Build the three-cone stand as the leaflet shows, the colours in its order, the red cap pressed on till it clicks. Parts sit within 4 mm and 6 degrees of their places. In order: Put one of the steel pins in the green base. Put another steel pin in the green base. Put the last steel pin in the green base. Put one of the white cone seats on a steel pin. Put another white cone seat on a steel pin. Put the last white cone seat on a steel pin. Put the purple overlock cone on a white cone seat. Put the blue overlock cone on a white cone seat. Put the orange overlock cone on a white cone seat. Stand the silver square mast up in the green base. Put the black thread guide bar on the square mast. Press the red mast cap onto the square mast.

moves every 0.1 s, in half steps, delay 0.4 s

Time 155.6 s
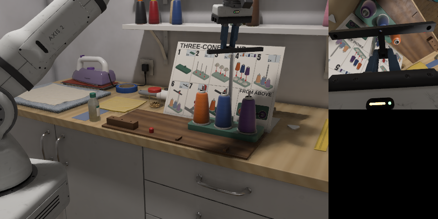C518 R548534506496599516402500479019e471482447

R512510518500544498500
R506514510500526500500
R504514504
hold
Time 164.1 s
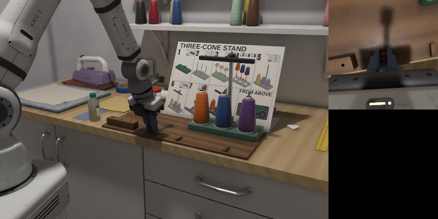C518 R487602508519595524578500438015e444468454

R552410494500506500500
R558406496500506500500
R560404496500506500500
R558404496500506500500
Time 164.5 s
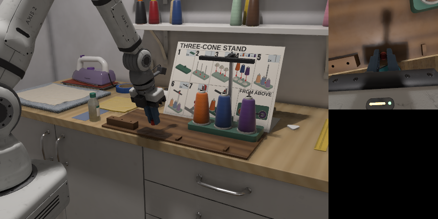C518 R489593508519595524578500437015e441464449

R558404496500506500500
R558406496498506500500
R558406496500508498500
R560408498500508498500
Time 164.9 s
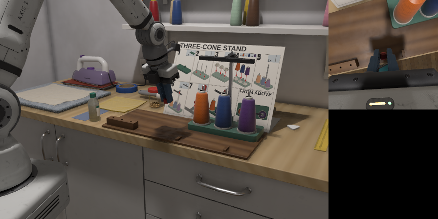C518 R499577507520595523575500434015e439459441

R564410500500506500500
R572416504500506500500
R578424510500508500500
R586440516500510500500
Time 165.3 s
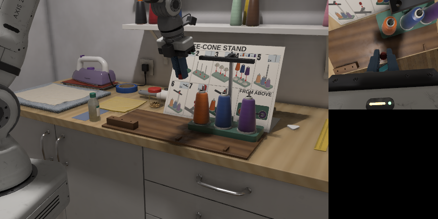C518 R513554506522595522571500430015e439457436

R594462526500508500500
R598484534500508498500
R592500538500508498500
R572510532
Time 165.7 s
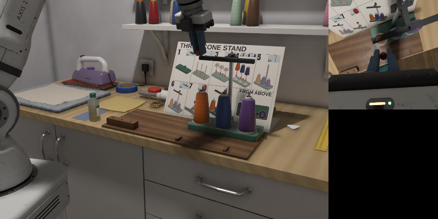C518 R528536507522595521567500426015e444460437

R546518520502504498500
R524516510
hold
R502502500500500500500
